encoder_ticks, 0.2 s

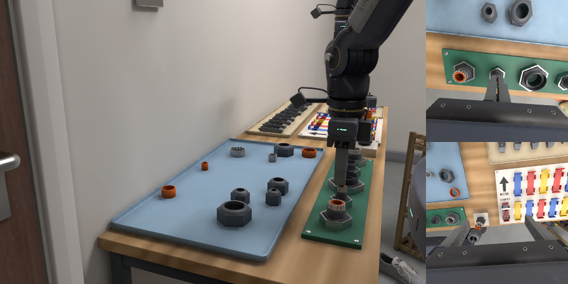R joints 4 3 -16 95 -19 75 -16, 372 -404 1055, 1 0 -100, 0 -100 0, 110. L joints -41 26 -12 128 -19 38 48, 307 73 889, 0 0 -100, 3 -100 0, 2. Torso joints 490. Base. Camera 240 806 1164, 39 -88 -28, -91 -41 -1
2098,2084,1871,3131,1837,2901,1864,110,1580,2348,1907,3505,1827,2476,2590,2,490,0,0,2048

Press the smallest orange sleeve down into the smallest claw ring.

2098,2084,1871,3130,1838,2902,1864,110,1605,2348,1893,3447,1846,2523,2591,36,490,0,0,2048
